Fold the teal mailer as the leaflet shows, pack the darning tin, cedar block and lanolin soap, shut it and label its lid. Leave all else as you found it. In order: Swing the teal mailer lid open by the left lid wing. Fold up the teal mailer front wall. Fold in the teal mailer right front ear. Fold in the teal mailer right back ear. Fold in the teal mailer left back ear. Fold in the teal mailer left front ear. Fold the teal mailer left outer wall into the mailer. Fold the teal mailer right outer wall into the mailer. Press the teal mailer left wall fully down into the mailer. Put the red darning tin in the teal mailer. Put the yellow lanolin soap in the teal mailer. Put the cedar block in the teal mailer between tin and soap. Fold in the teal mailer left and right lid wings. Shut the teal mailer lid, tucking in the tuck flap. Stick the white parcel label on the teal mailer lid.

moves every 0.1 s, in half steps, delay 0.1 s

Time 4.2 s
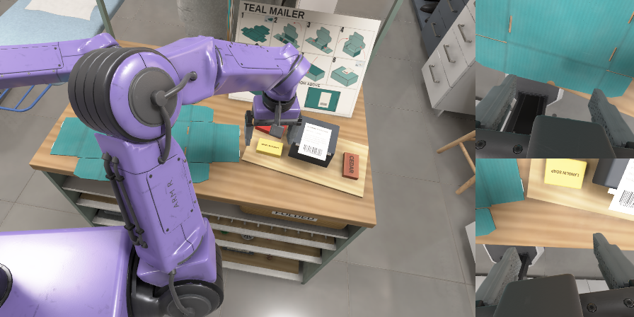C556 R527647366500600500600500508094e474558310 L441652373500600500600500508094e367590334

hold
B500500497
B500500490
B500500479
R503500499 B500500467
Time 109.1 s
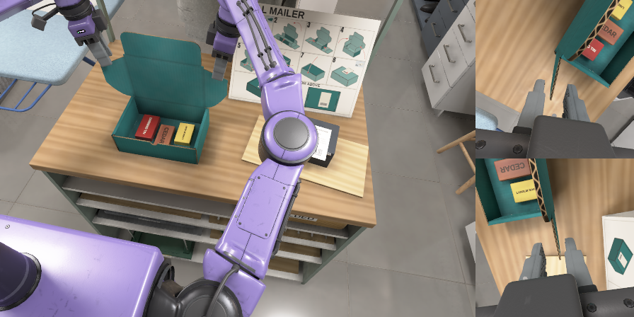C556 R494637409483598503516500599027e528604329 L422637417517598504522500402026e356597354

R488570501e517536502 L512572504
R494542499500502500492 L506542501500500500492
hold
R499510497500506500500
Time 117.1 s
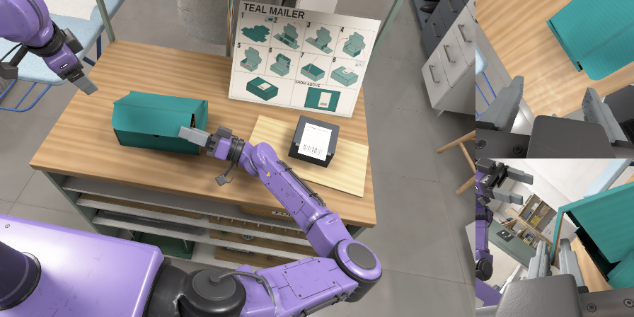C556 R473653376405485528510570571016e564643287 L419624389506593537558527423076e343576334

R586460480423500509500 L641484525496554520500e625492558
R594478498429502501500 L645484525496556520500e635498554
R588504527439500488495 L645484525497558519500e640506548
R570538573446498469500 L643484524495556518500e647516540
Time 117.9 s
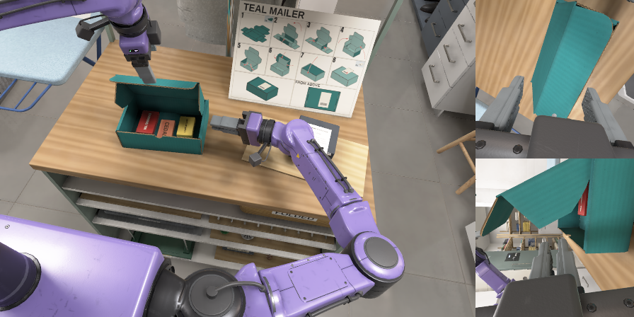C556 R494658391407524528528595514000e562632298 L461618397504596529502529404076e387579346

R531586641460496440500 L559494509
R516572627465496447500
R485556612473496456500
R465538590481498467500
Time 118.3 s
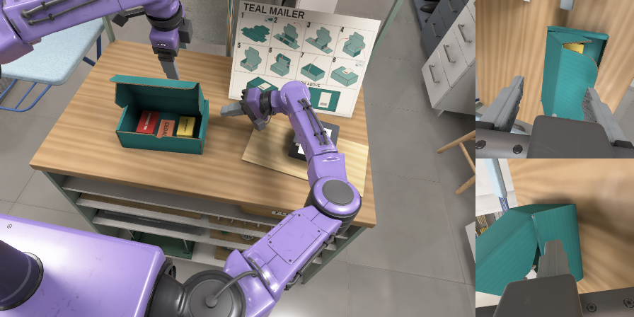C556 R498671412418555517555584495000e543628323 L471618399504596527487527405076e396582346

R465522556
R478510529
hold
hold
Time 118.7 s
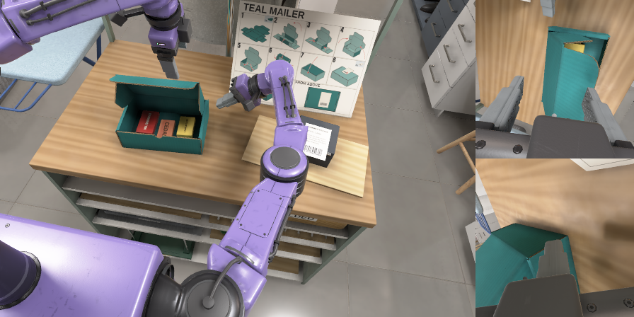C556 R494674421424564512563577490000e530628331 L471618399504596527487528405076e396582346

R497502501500500500500
hold
hold
hold
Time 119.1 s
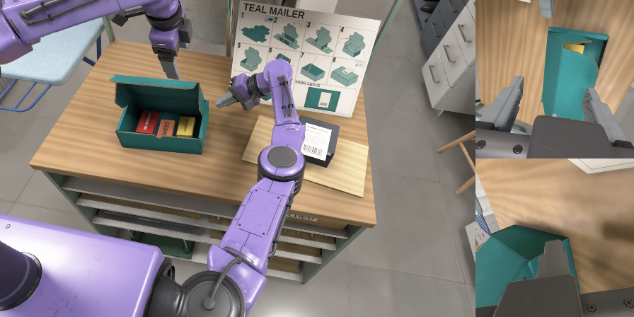C556 R494675421425564512564576490000e529628332 L471618399504596527487528405076e396582346

R473498517 L500512509500494500500
R443498531 L500522518500488500500
R411500532 L499534520500486500500
R398502520 L497536519500488500500
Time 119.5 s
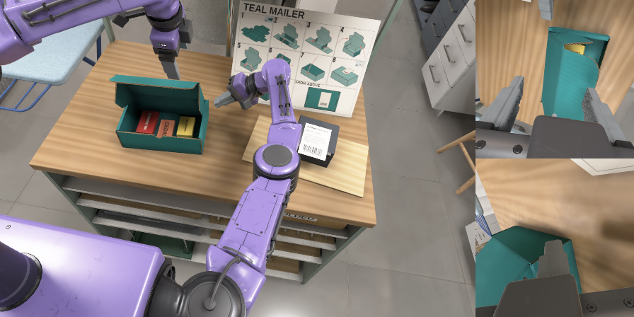C556 R490674424424564512563577490000e520629335 L471619400503596527490528404076e397583346

R407502505 L496536507
R429498494 L500536496
R456498490 L500540487
L500548482e478506511
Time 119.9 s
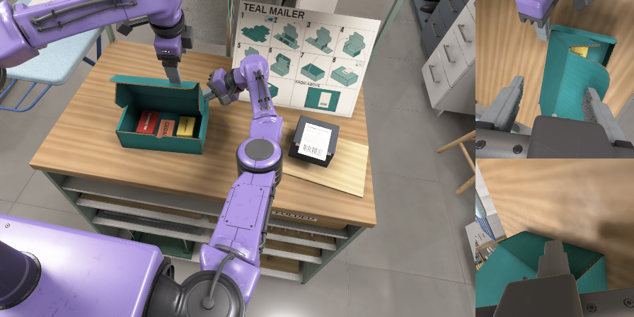C556 R476674425425564512564576490000e520628335 L471625401502596528494528404076e396584347

R490500497 L500556479503500499500e477506513
L500560479504500500500e476508512
L499562481507500499500e476506510
L499562481507500499500e479506509
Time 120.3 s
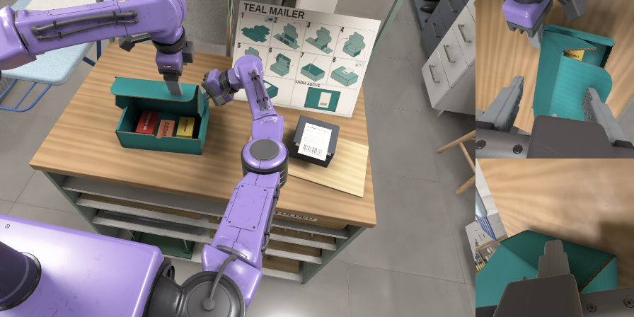C556 R474674425425564512564576490000e521628335 L471633398502596529494529404077e393585349

L499562486507500499500e484508509
L499564488e488510510
L498566495504500500500e493516512
L500564500e496518512
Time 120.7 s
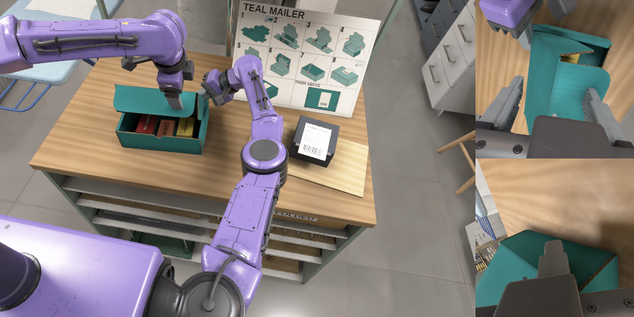C556 R474674424424564512564577490000e521628335 L471642395502595531494531405077e390586350

L499548502e500514509
L500530504e502510505
hold
hold
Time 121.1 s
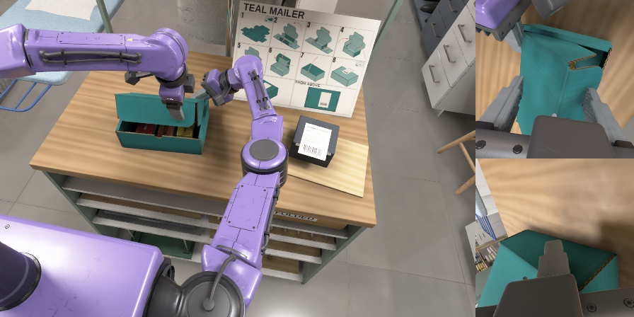C556 R474674424424564512564577490000e521628335 L471648395503595532494532405077e390588351

hold
hold
L500518504490500502500
L499534506483500502500
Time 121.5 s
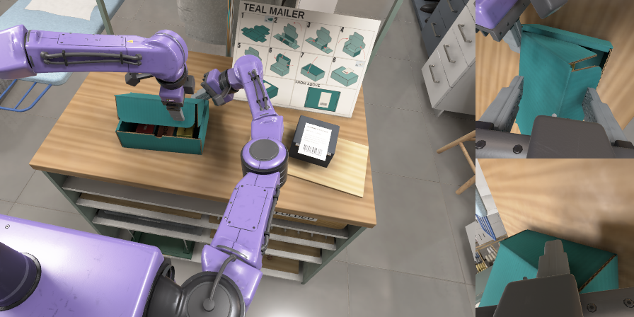C556 R474674424424564512564577490000e521628335 L471649395503595532494532405077e390588351

L500548504481500501500
L499554502
L497554496502500501500
L498552492509500500500e494512508
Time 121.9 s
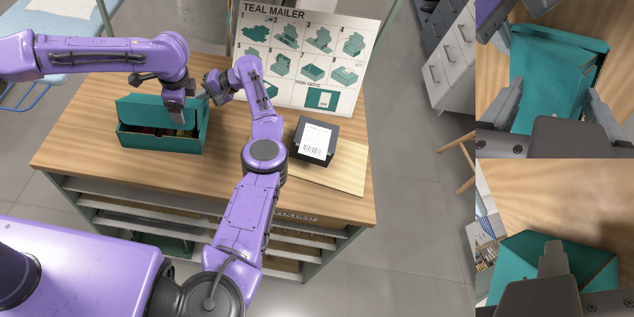C556 R474674424424564512564577490000e521628335 L471655395502597523493523403077e392592353

Re501510498 L498546483495500502500
L497540476472500501500
L499532477453500502500
L498530483444500504500
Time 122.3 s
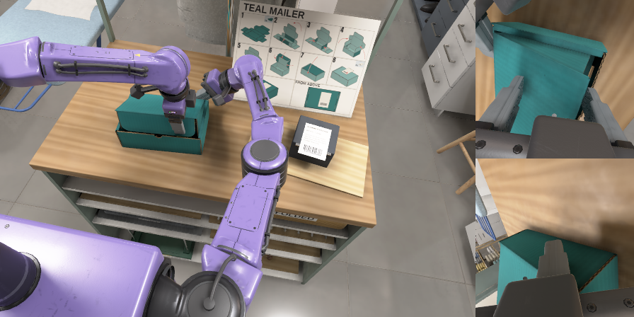C556 R474674424424564512564577490000e521629335 L470662392502598519493519402077e392596355

L499532488448500504500
L501530494455500503500
L499524497
L501514498
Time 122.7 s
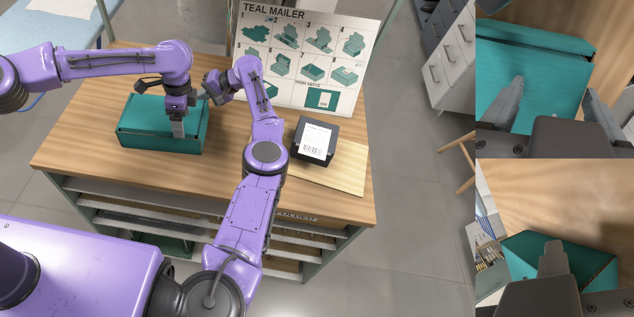C556 R474674425424564512564577490000e521629335 L470666390499600493494493400076e397603356

hold
hold
hold
R542502502 L497478501496498500500e496500498
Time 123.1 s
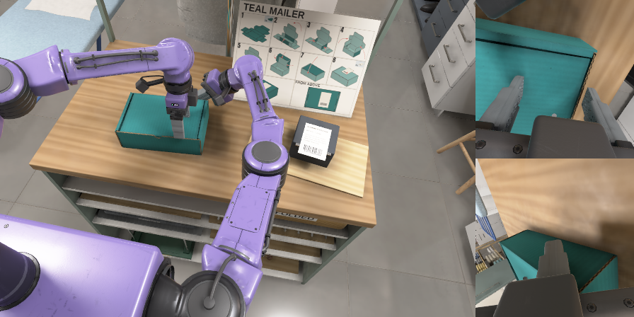C556 R474674424424564512564577490000e521629335 L470667390499599489494489401076e398604356

R583498501 L491452504496492498493
R616490496500502504500 L467438514498470495500
R622474484502502510500 L441438525503444490487
R606448464505506521500 L416452534505422487500
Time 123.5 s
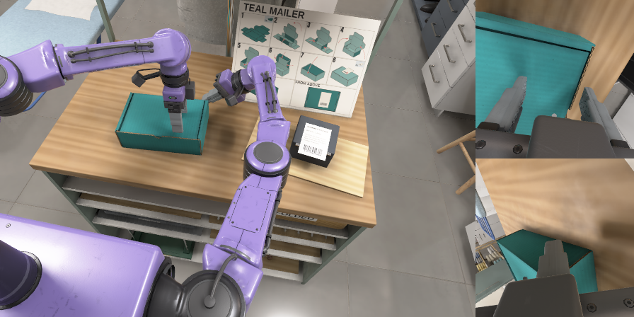C556 R485674425424564513563577490000e522629334 L468661392501599489500489401062e396602356

R585424443506508531500 L401464540504412484500e371456499
R576406425507512538510 L391472546505404482493e366462492
R582396410508518540507 L385474550506396480500e363464481
R597398400510524537507 L378472555506388480492e365462469
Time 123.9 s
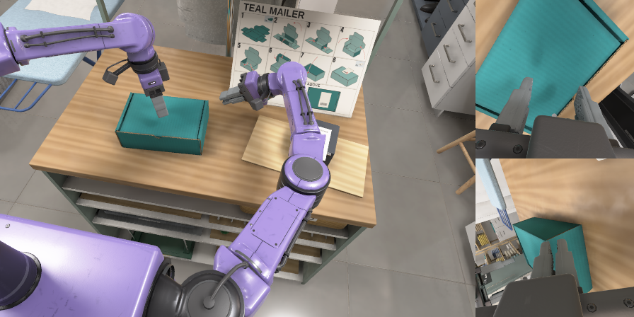C556 R501661415415549520548587490007e545628320 L451655399515599497550489414055e373593355

R612408392510532532500 L370472557507384479500e372462459
R626426388509540525504 L367472558507382479493e383464451
R636444386508544523500 L364472559507382479500e395466446
R641462385509548521500 L387476551505400482500e419474452
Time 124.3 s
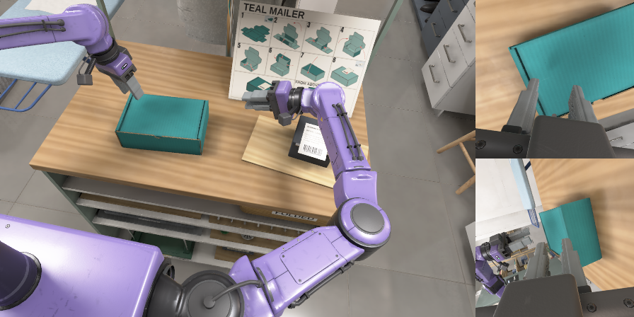C556 R519649399414535538532594487020e564626294 L432651408524596513589484458040e354587349

R645478385510550519500 L423484534502434488500
R648490384511550517503
R651498383511550517500
R651504383514550516507
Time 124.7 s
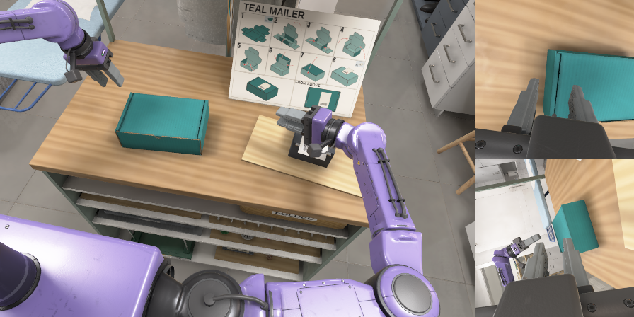C556 R538646384423525559521597486023e570625272 L422649412524595520596479484040e348586345

R651506383514552516500
R637520392513548514505
R618540407512542511500
R586574433510530507500
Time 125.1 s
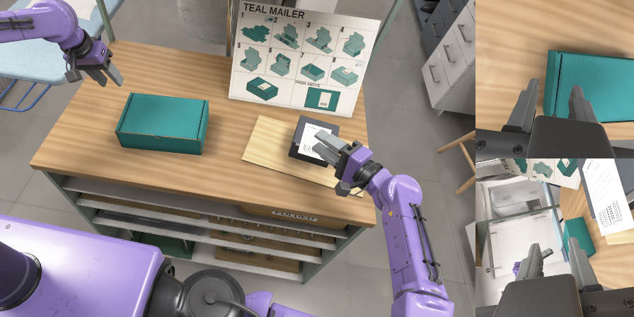C556 R563648364442514580509599489035e566621244 L422649412524595521597479485040e347586345

R553608460
R526610480
R510580494
R504542497500502500500
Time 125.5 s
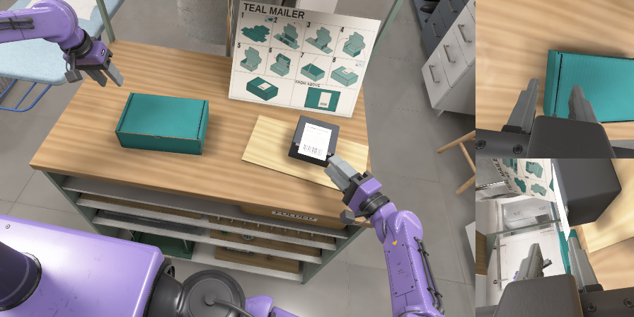C556 R569663359448510585506599491035e566623243 L422649412524595521597479485040e347586345

hold
hold
hold
hold
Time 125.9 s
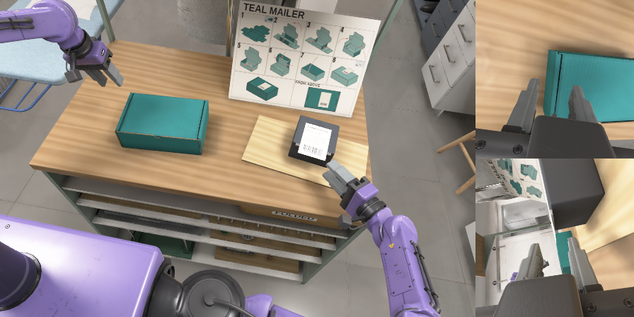C556 R570665359448510585506599491035e566623244 L422649412524595521597479485040e348586345

R490502524500500500496
R481502544500500500490
R474500557
R475500555
R482500538
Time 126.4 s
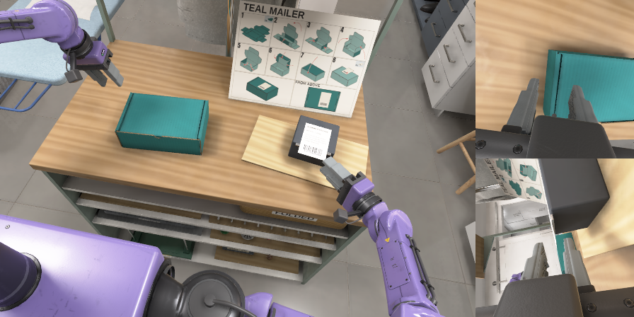C556 R567665365448510585506599491025e568624248 L422649412524595521597479485040e348586345

hold
hold
R499500502500500500488
hold
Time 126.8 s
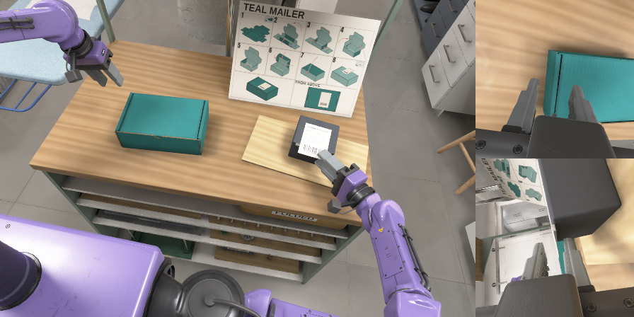C556 R565666368448510585506599491025e568624250 L422649412524595521597479485040e348586345

hold
hold
R498498499500500500488
hold
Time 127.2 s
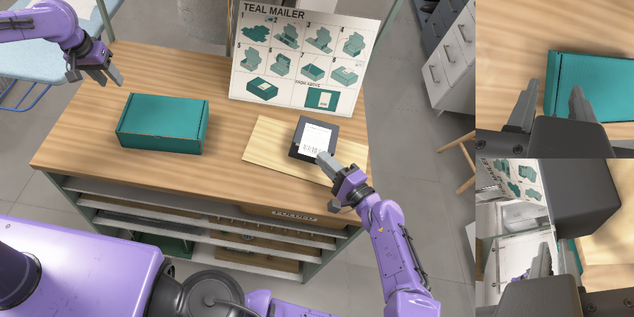C556 R565666369448510585506599491000e568624250 L422649412524595521597479485040e348586345

hold
hold
R498496499
R499482497
R498462495
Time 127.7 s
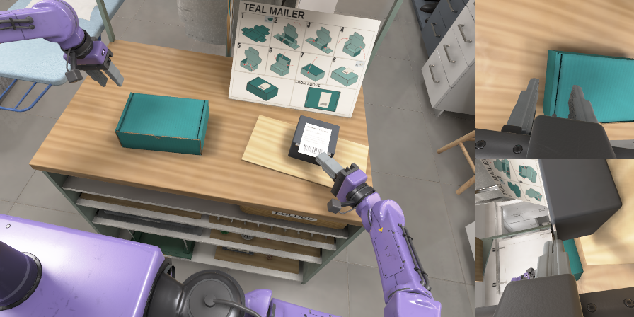C556 R565665369448510585506599491000e568624250 L422649412524595521597479485040e348586345

R498440492
R497422489
R496402491e491482466 Le498500499
R498396492
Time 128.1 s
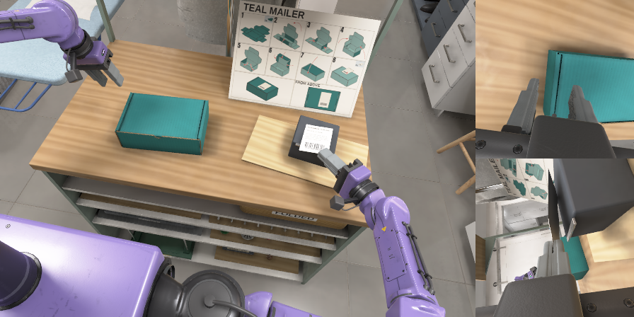C556 R565658368448510585506599491000e567624247 L422649412524595521597479485040e348586345

R497416494
hold
hold
R500494500
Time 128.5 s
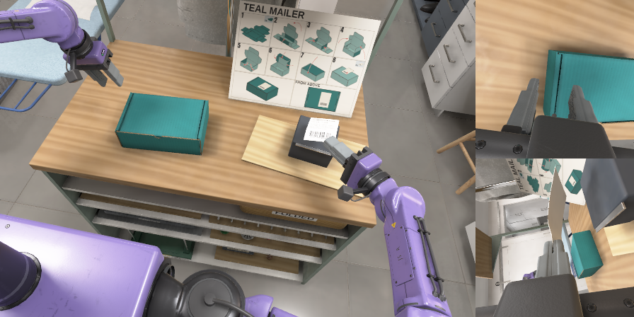C556 R565645367448511585506599491000e566621242 L422649412524595521597479485040e348586345

hold
hold
R445496514500496500500
R390492527500492500500
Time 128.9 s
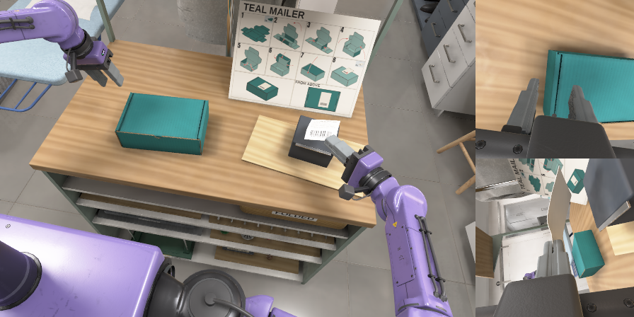C556 R565644367448510585506599491000e566621242 L422649412524595521597479485040e347586345

R339490539500488500500
R319490542500488500500
R313492541500488500500
R313496541500488500500
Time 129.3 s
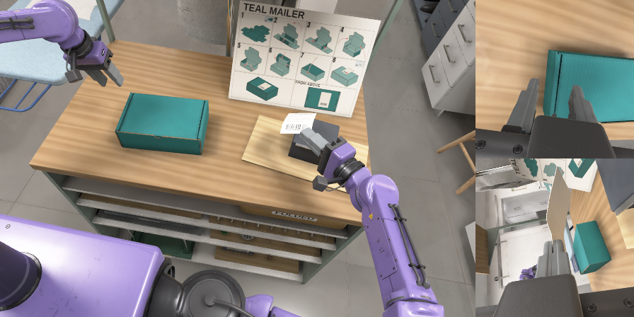C556 R542643372444510582506599491000e567622246 L422649412524595521597479485040e347586345

R312498538500486500500
R312500538500486500500
R312502538500486500500 L500500500
R312504538500486500500
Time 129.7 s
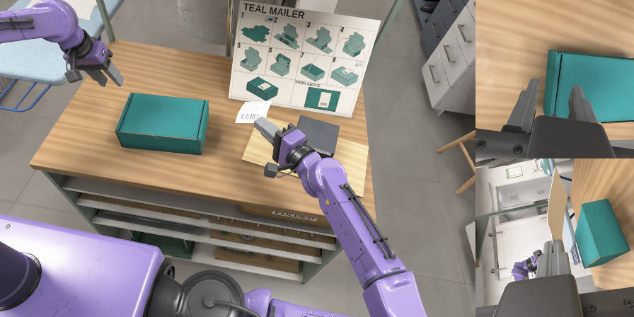C556 R514643379438510578506599492000e569624258 L422649412524595521597479485040e348586345

R312508538498488499500
R314514539498488499500 L506500501
R318520539498488499500 L539506503499498506500
R331528537500488500500 L576510507498496512500
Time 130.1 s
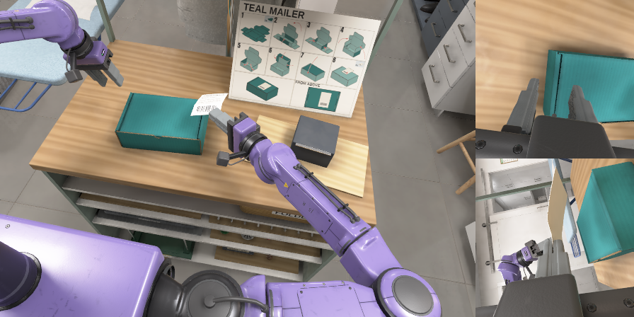C556 R489643384434510574507599492000e569625273 L422649412524595521597479485040e348586345

R369548530 L609514508497494519500
R413566519500494500500 L626516511496494520500e647498535
R457576509 L633516510496494520500e656512531
R483574502 L634516508497494519500e660528524
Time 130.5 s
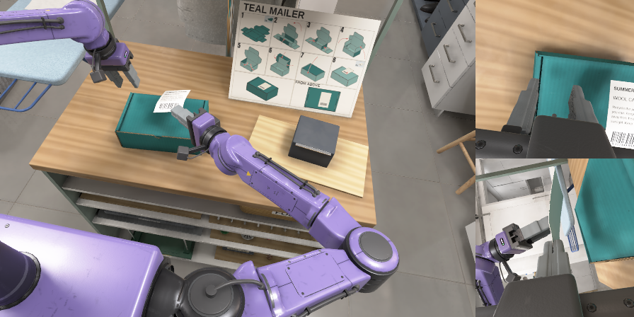C556 R465651389429511570508599493000e563638292 L437651414514597519599488488040e369584350

R496568498 L631516509497492519500e667542514
R502558496 L627516509497494519500e665554502
R504540497 L595512505e624546498
R504522497 L558508502501498507500e573530496
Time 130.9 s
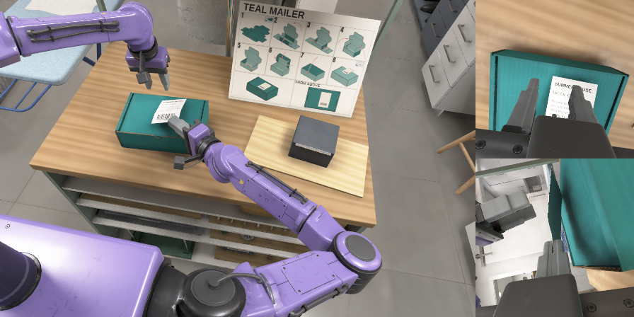C556 R464661389429511570508599493000e561646291 L457653415504598517600498492040e394591352

hold
hold
L497498501
L500498500500500500500
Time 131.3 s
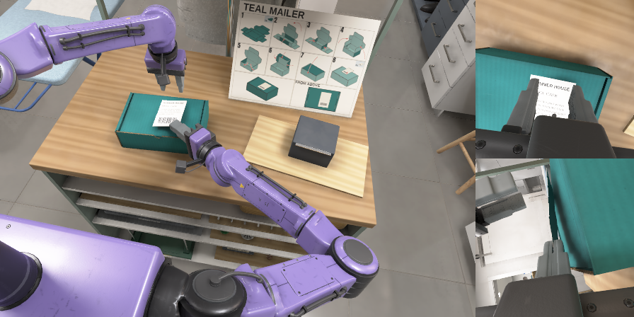C556 R464663389429511570508599493000e561647291 L462654415502598518600500492040e397593351

hold
hold
L497532496496496500500
L495562493493492501500
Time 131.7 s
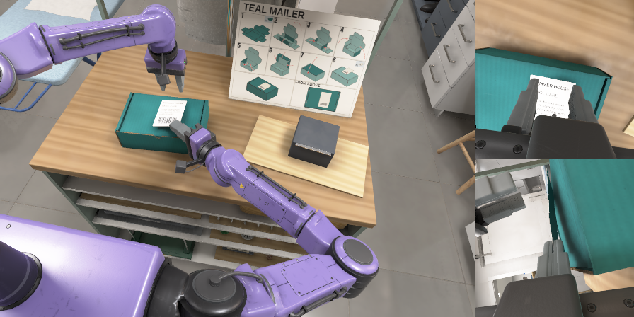C556 R465663389429511570508599493000e561647291 L462654415501598517600500492040e398593351

L496578491493492501500
L498568495
L499550497
R498498499500500500510 L499536497
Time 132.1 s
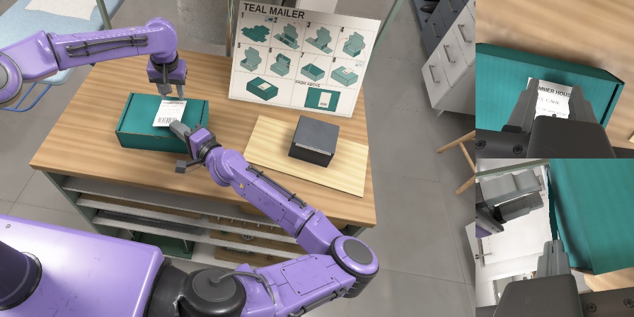C556 R465663389429511570508599492000e561647291 L461664415501599514600500496040e398596353

R498496499500500500509 L499524497
R501492498
R515488485494500494500
R529484470488500489508
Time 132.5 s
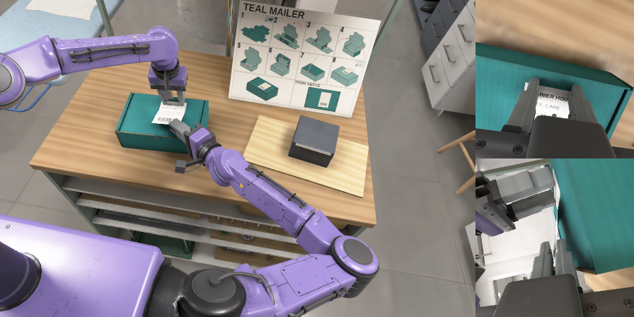C556 R465662389429511570508599493009e561646291 L461667414501599514600500496040e398597353

R538480463484500483500
R537478465483500482500
R533476472481500481500
R529476475480500482517 L498504499497498501500
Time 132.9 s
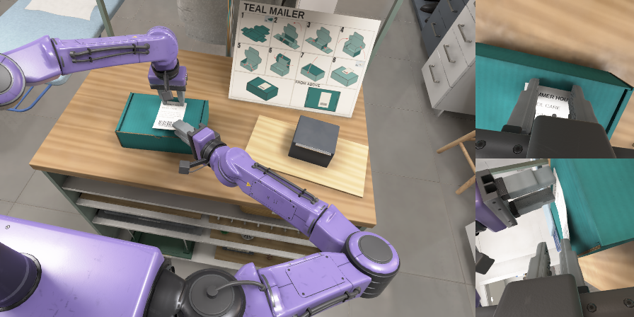C556 R469659384430522568516598485017e566628288 L461667414501599514600500496040e398597353

R529474479481500481500e497364489 L498498495493498501500
R530472482481500481500e486358488 L499494488487498500500
R531470485483500482500e474346486 L500488484484500500500
R531468485483500482500e456334485 L499482481482500500500
